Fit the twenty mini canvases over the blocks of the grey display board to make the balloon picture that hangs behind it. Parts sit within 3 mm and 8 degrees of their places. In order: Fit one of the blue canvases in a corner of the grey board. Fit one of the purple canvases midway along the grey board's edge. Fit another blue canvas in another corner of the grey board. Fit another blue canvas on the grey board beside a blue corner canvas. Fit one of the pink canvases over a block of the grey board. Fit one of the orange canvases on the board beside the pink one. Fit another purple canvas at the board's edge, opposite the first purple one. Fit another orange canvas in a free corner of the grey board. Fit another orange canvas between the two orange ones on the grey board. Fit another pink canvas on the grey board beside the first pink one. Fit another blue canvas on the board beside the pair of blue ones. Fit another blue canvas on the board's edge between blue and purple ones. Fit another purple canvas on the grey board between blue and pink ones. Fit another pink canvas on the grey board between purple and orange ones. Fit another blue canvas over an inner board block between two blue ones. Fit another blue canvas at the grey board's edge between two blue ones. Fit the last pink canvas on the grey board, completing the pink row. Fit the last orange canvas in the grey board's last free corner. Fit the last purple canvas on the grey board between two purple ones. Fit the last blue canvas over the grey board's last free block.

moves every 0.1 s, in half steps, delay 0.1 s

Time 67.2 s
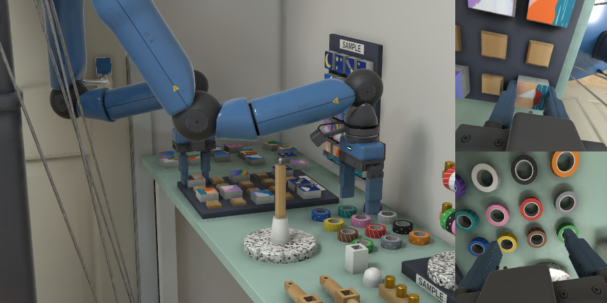C515 R565625606500600500533500406094e486578603 L479637683500600500405500470041e403589704

L500494500
L500472500
L500454502
L498450516
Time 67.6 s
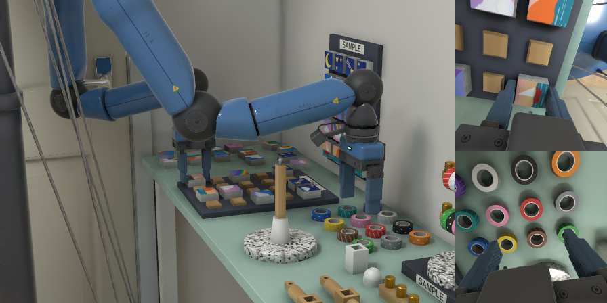C515 R565625606500600500533500406094e486578603 L479634683500600500405500470046e403589704

L498458536
L497476567500496500500
L495494593500494500500
L495500612500494500500
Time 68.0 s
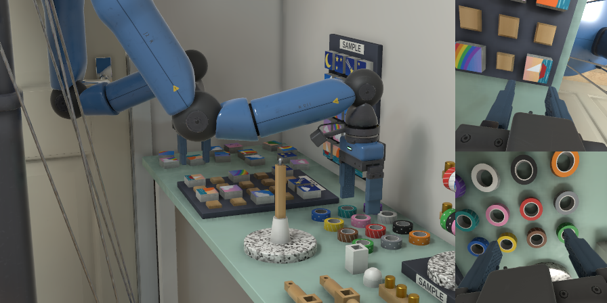C515 R565625606500600500533500406094e486578603 L479626692500600500405500469046e403589704

L493500621502494500500
L492500625502494500500
L495504622502492500500
L495510614502492500500
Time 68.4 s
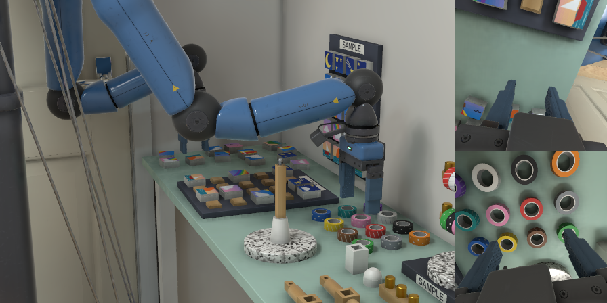C515 R565625606500600500533500406094e486578603 L477625717500600499406500465046e402589702

L494516599
L497518569502498500500
L499516541502498500500
L500510518
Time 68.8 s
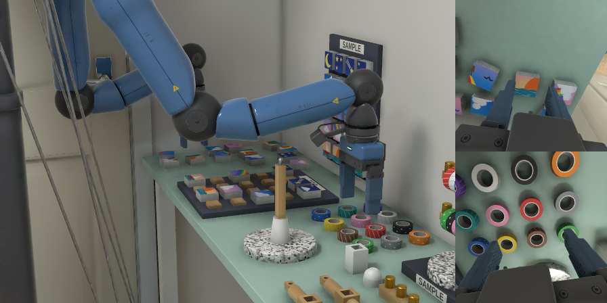C515 R565625606500600500533500406094e486578603 L476628738500600499408500461046e406589703

hold
L500500500
hold
L500504502500500500510
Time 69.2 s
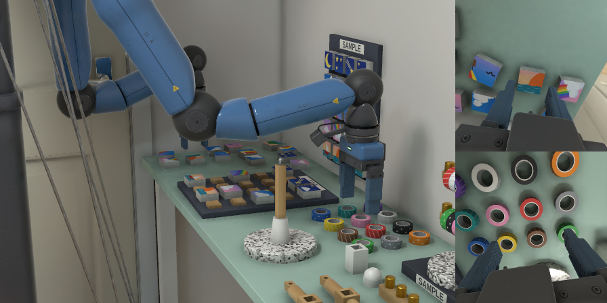C515 R565625606500600500533500406094e486578603 L476630740500600500408500461046e407589704

L500518502500498500500
L500532502
L498538500
L498538500
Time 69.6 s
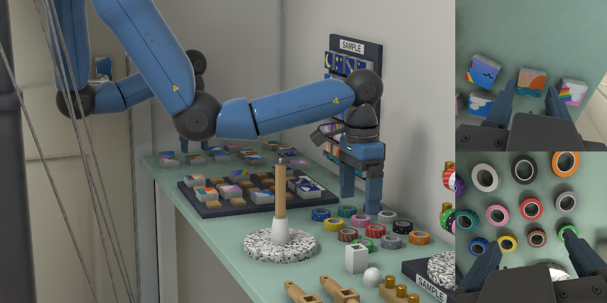C515 R565625606500600500533500406094e486578603 L476634740500600500408500460050e406589703

L500528500
L500516500
L500506500
hold
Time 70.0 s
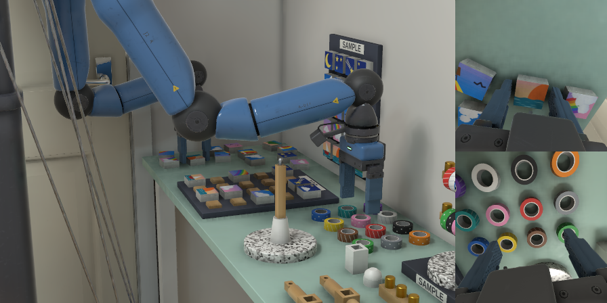C515 R565625606500600500533500406094e486578603 L476640740500600500408500460056e405589703

hold
L500500500500500500460
L500500500500500500460
L500500500500500500460
L500498500500500500460
